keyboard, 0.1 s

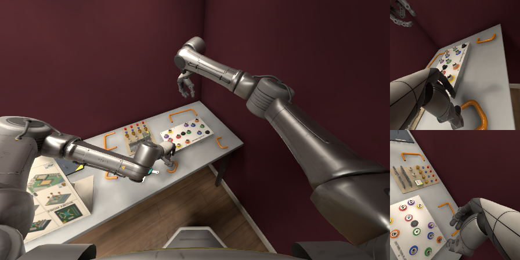R -30 395 626, 30 95 -10, -73 29 62, 29, tips 15 28 134, 26 73 136, 7 73 135, -11 44 71. L -127 614 362, 0 100 0, -30 0 -95, 12, tips 16 -31 122, 18 -71 123, 7 -47 80, -11 -43 72. Base. Camera 1457, 0 73 68, 100 0 0

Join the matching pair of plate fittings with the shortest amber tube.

L> d1 f7
